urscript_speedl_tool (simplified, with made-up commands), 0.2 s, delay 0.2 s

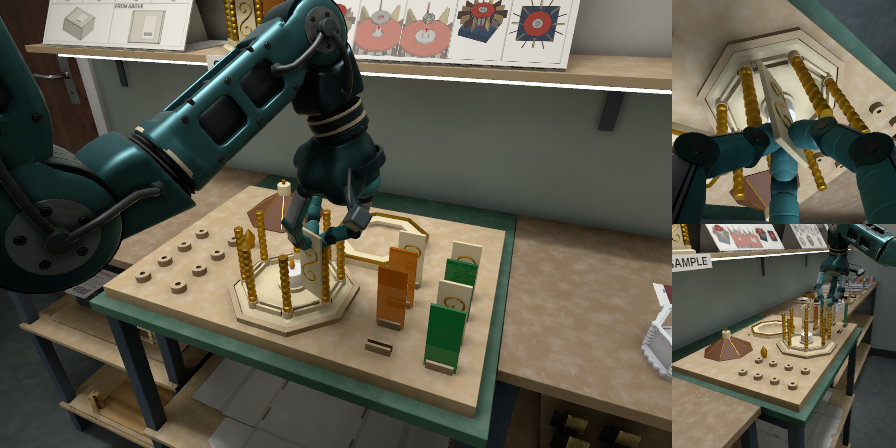R -33 279 466, -28 93 23, -91 -34 25, 3, tips 0 -9 151, 11 6 152, -7 4 151. Base. Camera 1242, -1 49 87, 100 1 0

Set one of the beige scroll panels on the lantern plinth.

speedl(in_tool([-0.010, 0.143, 0.111, 0.10, -0.20, 0.61]), a=5)
rq_move(255)
set_thumb([0.000, 0.000, 0.000])
set_index([0.000, 0.000, 0.000])
set_middle([0.000, 0.000, 0.000])
set_base([0.000, 0.000, 0.00])
